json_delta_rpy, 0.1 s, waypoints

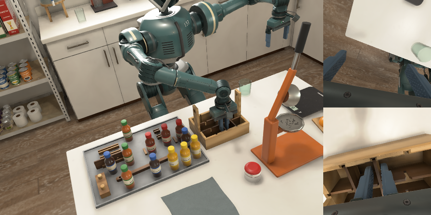R 516 -47 813, 1 0 -100, -16 -99 -1, 16. L 345 443 999, 0 0 -100, 0 -100 0, 110. Base. Camera 1293 -668 1720, -73 32 -61, 50 85 -15

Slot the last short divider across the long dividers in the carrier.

{"right": {"position": {"x": 0.6, "y": -5.1, "z": 30.0}, "rotation": {"roll": -0.6, "pitch": 0.2, "yaw": 0.4}}, "left": {"position": {"x": -0.1, "y": -0.1, "z": 0.1}}, "base": {"forward": 0.2, "left": 0.5, "turn_left": 0.0}}
